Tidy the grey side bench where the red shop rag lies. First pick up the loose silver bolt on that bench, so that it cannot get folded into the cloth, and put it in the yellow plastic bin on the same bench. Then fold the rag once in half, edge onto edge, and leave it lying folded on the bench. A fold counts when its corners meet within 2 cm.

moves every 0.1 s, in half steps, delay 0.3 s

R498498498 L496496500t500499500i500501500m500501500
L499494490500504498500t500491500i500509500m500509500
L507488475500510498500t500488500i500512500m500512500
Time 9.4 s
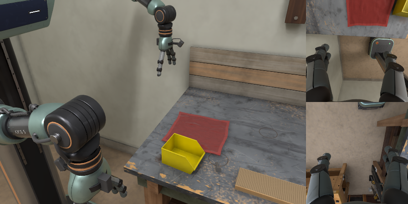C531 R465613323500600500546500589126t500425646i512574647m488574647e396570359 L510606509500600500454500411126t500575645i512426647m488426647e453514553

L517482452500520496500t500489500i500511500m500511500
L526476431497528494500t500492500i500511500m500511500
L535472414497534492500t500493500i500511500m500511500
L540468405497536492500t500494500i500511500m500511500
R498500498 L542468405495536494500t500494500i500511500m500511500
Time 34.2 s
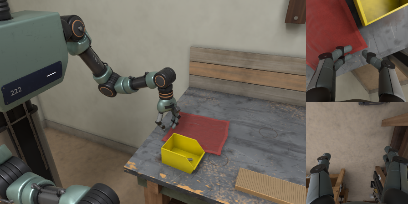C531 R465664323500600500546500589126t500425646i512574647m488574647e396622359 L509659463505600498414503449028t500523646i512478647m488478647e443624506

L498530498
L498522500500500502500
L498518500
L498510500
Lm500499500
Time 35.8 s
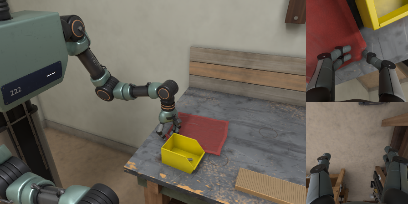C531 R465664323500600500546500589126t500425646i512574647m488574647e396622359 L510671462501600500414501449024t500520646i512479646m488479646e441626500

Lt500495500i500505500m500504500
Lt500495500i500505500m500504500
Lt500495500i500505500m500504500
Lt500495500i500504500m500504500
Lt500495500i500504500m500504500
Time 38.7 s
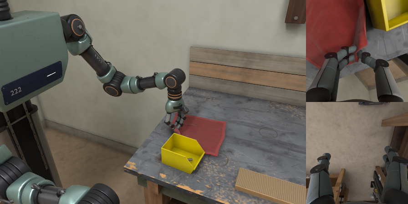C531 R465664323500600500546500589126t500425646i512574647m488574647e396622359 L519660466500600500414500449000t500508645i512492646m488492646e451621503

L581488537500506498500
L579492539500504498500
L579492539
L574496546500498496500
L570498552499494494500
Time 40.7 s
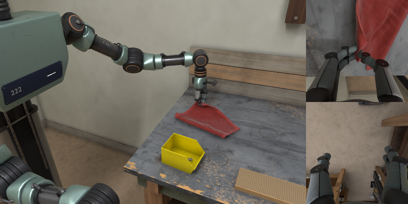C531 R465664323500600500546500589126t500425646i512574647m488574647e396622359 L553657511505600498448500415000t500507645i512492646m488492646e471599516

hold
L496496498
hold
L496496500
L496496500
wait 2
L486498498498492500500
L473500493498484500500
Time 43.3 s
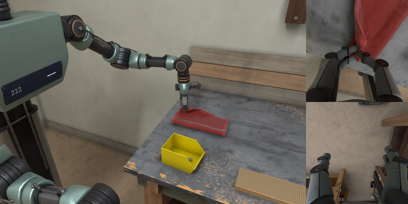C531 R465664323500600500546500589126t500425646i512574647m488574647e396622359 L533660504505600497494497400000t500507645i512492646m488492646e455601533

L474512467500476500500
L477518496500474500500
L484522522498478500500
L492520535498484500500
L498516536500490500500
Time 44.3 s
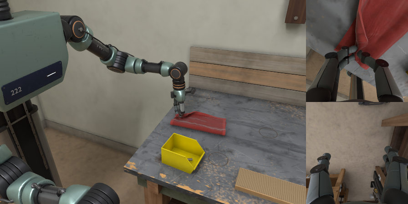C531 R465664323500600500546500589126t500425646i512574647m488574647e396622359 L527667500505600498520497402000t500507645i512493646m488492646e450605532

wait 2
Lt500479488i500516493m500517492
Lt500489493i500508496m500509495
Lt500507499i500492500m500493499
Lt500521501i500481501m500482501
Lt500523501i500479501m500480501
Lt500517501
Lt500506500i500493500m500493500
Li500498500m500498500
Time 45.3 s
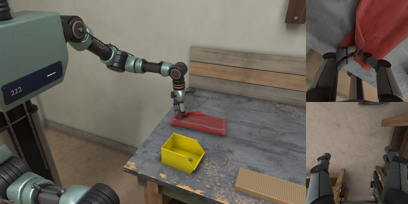C531 R465664323500600500546500589126t500425646i512574647m488574647e396622359 L527668501505600498521497402011t500514644i512486646m488486646e450605532

hold
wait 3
L496494498
L496478498
L498458498
L507450491500504500500
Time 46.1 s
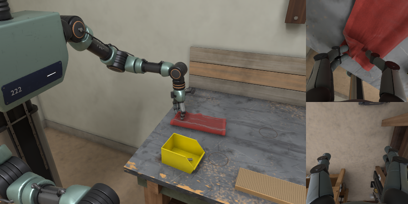C531 R465664323500600500546500589126t500425646i512574647m488574647e396622359 L527668501505600498521497402041t500529645i512472646m488472647e450605532

L516454480500510502500
L532470462502526502500
L546486445502540502500
L555496433502546504500
L560498429504548504500
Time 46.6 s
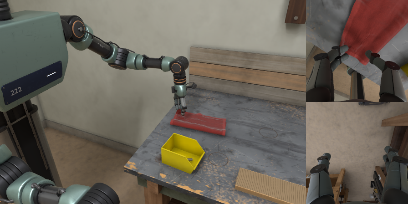C531 R465664323500600500546500589126t500425646i512574647m488574647e396622359 L528659499504600498518497402041t500529645i512472646m488472647e453602533

L560498427504548502500
L555498431502546502500
L541498449502536502500
L528496463502524500500
L512498483502512500500
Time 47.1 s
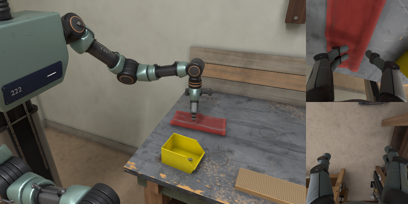C531 R465664323500600500546500589126t500425646i512574647m488574647e396622359 L541658485501600499483499402041t500529645i512472646m488472647e466610506

hold
hold
L498496500500500498500
hold
L498500498t500496500i500504500m500504500
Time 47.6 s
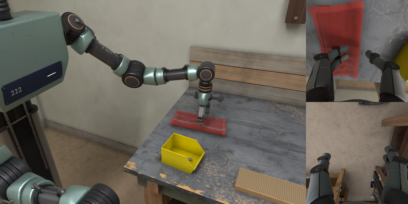C531 R465664323500600500546500589126t500425646i512574647m488574647e396622359 L550658475499600501460500408041t500529645i512472646m488472647e473607493

L498518498t500495500i500505500m500505500
L498534496t500495500m500505500
L498542496498500498500t500499500i500501500m500501500
L498538496t500494498i500504499m500505499
L496532498t500498500i500503500m500502500
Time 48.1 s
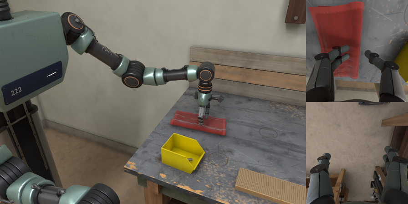C531 R465664323500600500546500589126t500425646i512574647m488574647e396622359 L550659475500600500460500408035t500526645i512474646m488474647e473607493

L498522498t500493498i500505499m500506499
L498512500t500501501i500501500m500500501
Li500500501
L498498500i500499501m500498500
Lm500499500
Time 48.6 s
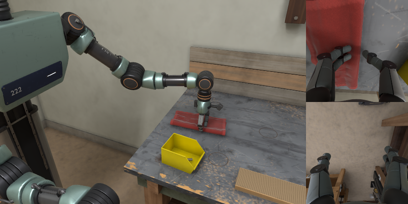C531 R465664323500600500546500589126t500425646i512574647m488574647e396622359 L550669474500600499460500408025t500521645i512479646m488479646e472608492

Lt500496500i500504500m500505500
L496498498i500505500
L495496494t500495500i500505500m500505500
L495496492t500495500i500505500m500506500
L495496492t500496500i500505500m500506500
L495498494t500495500i500505500m500506500
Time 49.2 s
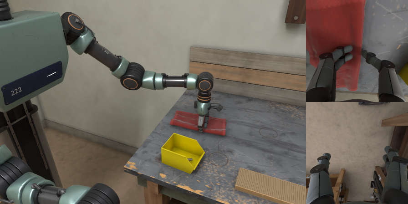C531 R465664323500600500546500589126t500425646i512574647m488574647e396622359 L550670474501600500460500408020t500519645i512482647m488482647e471608492

L495498494t500495500i500505500m500506500
L495498492t500495500i500506500m500506500
L495498492t500495500i500506500m500506500
L493498493t500495500i500506500m500507499
Lt500495500i500506500m500507499
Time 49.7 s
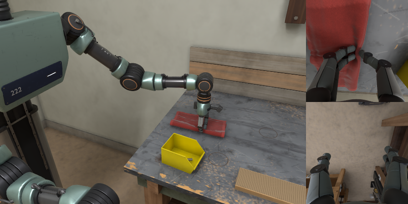C531 R465664323500600500546500589126t500425646i512574647m488574647e396622359 L549670472501600500460500408006t500512645i512488647m488490647e471609491

L496498496t500493499i500507499m500508499
Lt500497498i500503498m500504498
Lt500491496i500508496m500508496
Lt500485493i500512495m500512494
L498496498t500482492i500514494m500515493
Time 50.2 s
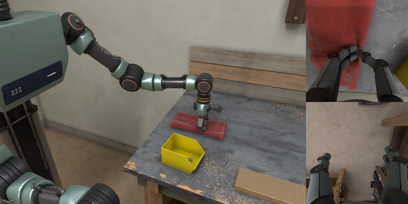C531 R465664323500600500546500589126t500425646i512574647m488574647e396622359 L549670471501600500460500408000t500510647i512493648m488493649e471609490

L496486496
L493478493500498500500m500514494
L490478487
L490482483
L490488479
L490490481502500502500
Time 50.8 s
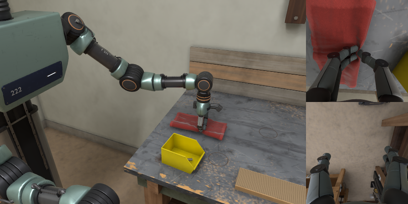C531 R465664323500600500546500589126t500425646i512574647m488574647e396622359 L548667470500600500461500408000t500509646i512495647m488494648e470610490

L493494489
L498496496500500500500
L498498498
hold
hold
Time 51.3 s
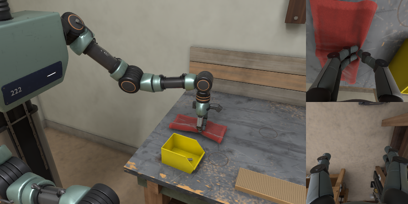C531 R465664323500600500546500589126t500425646i512574647m488574647e396622359 L547665466500600500461500408000t500509646i512495647m488494648e470610488

hold
L496508498
L494516497
L493514495500502500500
L495506494
L495500494
L493498495
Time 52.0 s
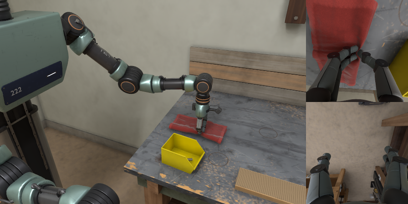C531 R465664323500600500546500589126t500425646i512574647m488574647e396622359 L546667465500600500461500408000t500509646i512495647m488494648e469611488

L493498495
L496498496
L495498494
L495496494
L495496494
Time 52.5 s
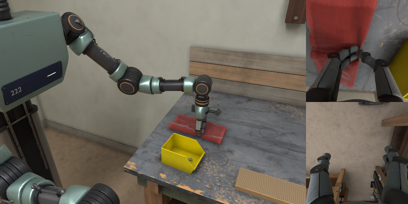C531 R465664323500600500546500589126t500425646i512574647m488574647e396622359 L545668464500600500460500408000t500509646i512495647m488494648e469612487

L495496494
L495498494
L495498494
L495498494
L493498495
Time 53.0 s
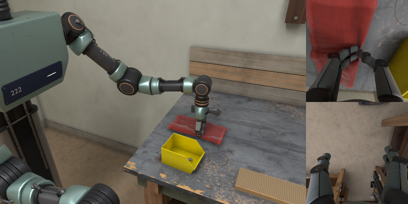C531 R465664323500600500546500589126t500425646i512574647m488574647e396622359 L545668463500600500460500408000t500509646i512495647m488494648e468612486

L493498495
hold
L496496496
L495496494
L493498495
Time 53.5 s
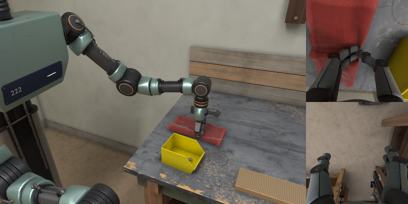C531 R465664323500600500546500589126t500425646i512574647m488574647e396622359 L544668461500600500460500408000t500509646i512495647m488494648e468612486

L493498495
hold
hold
hold
hold
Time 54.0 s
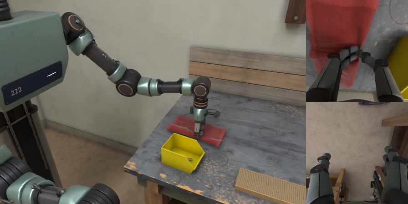C531 R465664323500600500546500589126t500425646i512574647m488574647e396622359 L543668460500600500460500408000t500509646i512495647m488494648e467613485

Lt500487494i500510496m500511495
Lt500500497i500497498m500498498
Lt500515499i500483499m500483499
Lt500520499i500479499m500480499
Lt500519500i500480500m500480499
Lt500509500i500489500m500489500
Lm500495500
hold
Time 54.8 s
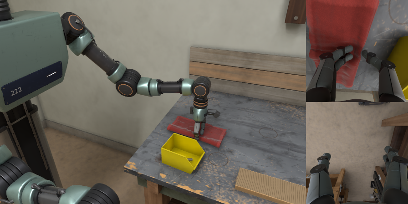C531 R465664323500600500546500589126t500425646i512574647m488574647e396622359 L543668460500600500460500408028t500524645i512479646m488479647e467613485

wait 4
L498486500
L498468500
L496452504
L493444513
L486448534
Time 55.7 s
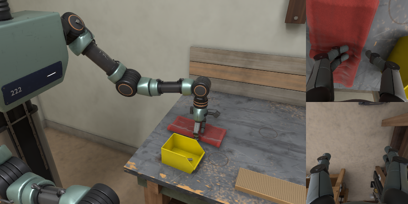C531 R465664323500600500546500589126t500425646i512574647m488574647e396622359 L543667460500600500460500408041t500530645i512472646m488472646e467613485

L475462561
L467476582500498500500
L464480591
L462482595
L462482595
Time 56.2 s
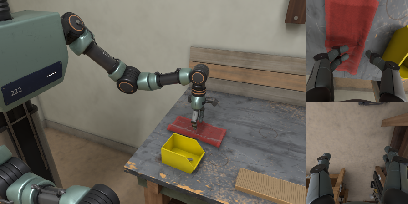C531 R465664323500600500546500589126t500425646i512574647m488574647e396622359 L541656467500600500460500408041t500529645i512472646m488472646e467613493

L465482597
L463482599
L463484597
L462484591
L467484578
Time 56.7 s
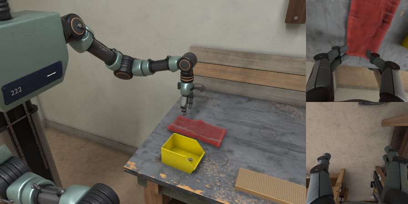C531 R465664323500600500546500589126t500425646i512574647m488574647e396622359 L532652491500600500461500408041t500529645i512472646m488472646e459607522

L476484557
L486488534
hold
hold
hold
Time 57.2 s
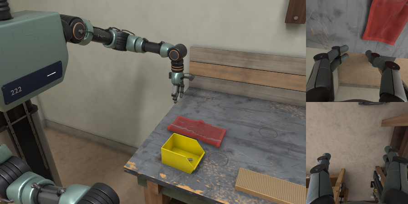C531 R465664324500600500546500589126t500425646i512574647m488574647e396622359 L524649512500600500461500408041t500529645i512472646m488472646e453581548

hold
hold
hold
hold
hold
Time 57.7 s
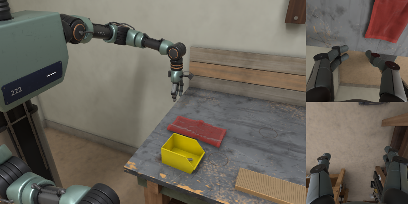C531 R465664323500600500546500589126t500425646i512574647m488574647e396622359 L523648514500600500461500408041t500529645i512472646m488472646e453576550

hold
hold
hold
hold
hold
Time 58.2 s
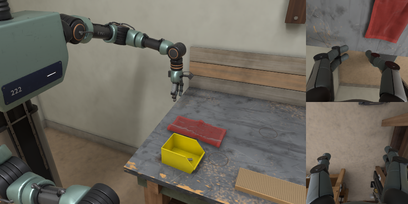C531 R465664323500600500546500589126t500425646i512574647m488574647e396622359 L523648514500600500461500408041t500529645i512472646m488472646e453576550

done
